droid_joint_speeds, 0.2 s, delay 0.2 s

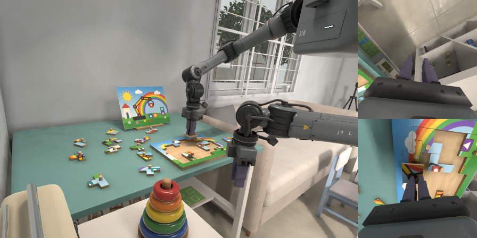R joints 55 46 -88 89 -65 -23 72, 425 -272 71, 0 0 -100, -82 57 0, 11. L joints -18 10 -26 113 8 -93 19, 290 135 72, 0 0 -100, 0 100 0, 28. Torso joints 519. Base. Camera 482 690 408, 1 -96 -27, -100 -3 8

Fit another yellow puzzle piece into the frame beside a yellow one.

[0.12, -0.60, -0.10, -0.43, -0.07, 0.01, 0.24, 1.00, 0.00, 0.00, 0.00, 0.01, 0.00, -0.01, 0.00, 0.70, -0.004, 0.000, 0.000, 0.00]
